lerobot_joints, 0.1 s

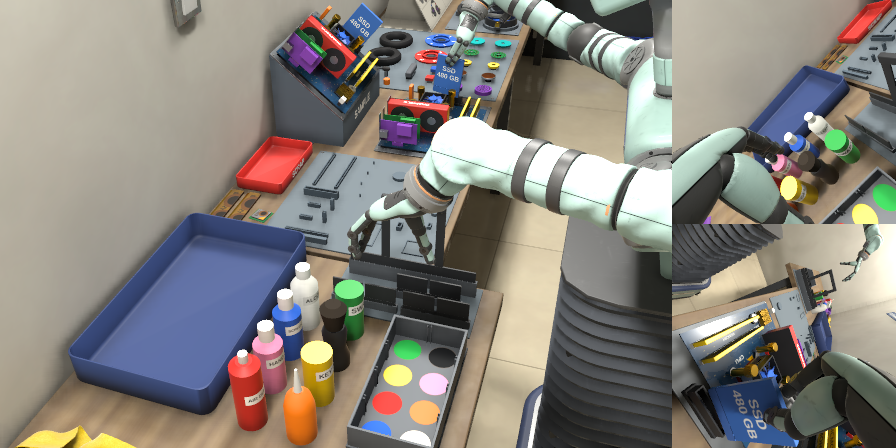R joints 44 71 6 60 145 -123 -63, 539 -514 121, 41 3 -91, -2 100 2, 2, tips 14 31 104, 16 46 106, 4 45 105. L joints 70 129 -46 123 -90 66 -173, 424 406 234, -6 0 -100, -100 -1 6, 81, tips 13 10 103, 18 -89 104, 3 -90 105. Torso joints 158. Base. Camera 216 1151 841, 30 -76 -58, -94 -34 -4
{"right_j1.pos": 44.2, "right_j2.pos": 71.2, "right_j3.pos": 5.7, "right_j4.pos": 60.3, "right_j5.pos": 145.1, "right_j6.pos": -123.1, "right_j7.pos": -63.2, "right_grip.pos": 2, "right_thumb_x.pos": 14.4, "right_thumb_y.pos": 31.1, "right_thumb_z.pos": 104.1, "right_index_x.pos": 16.0, "right_index_y.pos": 45.8, "right_index_z.pos": 106.4, "right_middle_x.pos": 3.7, "right_middle_y.pos": 44.6, "right_middle_z.pos": 104.8, "left_j1.pos": 69.5, "left_j2.pos": 128.5, "left_j3.pos": -46.2, "left_j4.pos": 122.8, "left_j5.pos": -90.0, "left_j6.pos": 66.2, "left_j7.pos": -172.6, "left_grip.pos": 100, "left_thumb_x.pos": 12.7, "left_thumb_y.pos": 10.3, "left_thumb_z.pos": 103.3, "left_index_x.pos": 17.8, "left_index_y.pos": -89.0, "left_index_z.pos": 104.3, "left_middle_x.pos": 3.4, "left_middle_y.pos": -89.5, "left_middle_z.pos": 105.3, "t1.pos": 157.9, "forward.pos": 0.0, "left.pos": 0.0, "turn_left.pos": 0.0}

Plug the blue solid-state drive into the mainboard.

{"right_j1.pos": 47.9, "right_j2.pos": 71.7, "right_j3.pos": 1.7, "right_j4.pos": 58.0, "right_j5.pos": 147.4, "right_j6.pos": -128.7, "right_j7.pos": -64.1, "right_grip.pos": 0, "right_thumb_x.pos": 15.9, "right_thumb_y.pos": 46.8, "right_thumb_z.pos": 98.2, "right_index_x.pos": 16.2, "right_index_y.pos": 31.5, "right_index_z.pos": 101.1, "right_middle_x.pos": 3.8, "right_middle_y.pos": 41.3, "right_middle_z.pos": 103.2, "left_j1.pos": 69.5, "left_j2.pos": 128.5, "left_j3.pos": -46.2, "left_j4.pos": 122.8, "left_j5.pos": -89.9, "left_j6.pos": 66.2, "left_j7.pos": -172.6, "left_grip.pos": 100, "left_thumb_x.pos": 12.7, "left_thumb_y.pos": 10.3, "left_thumb_z.pos": 103.3, "left_index_x.pos": 17.8, "left_index_y.pos": -89.0, "left_index_z.pos": 104.3, "left_middle_x.pos": 3.4, "left_middle_y.pos": -89.5, "left_middle_z.pos": 105.3, "t1.pos": 157.9, "forward.pos": 0.0, "left.pos": 0.0, "turn_left.pos": 0.0}
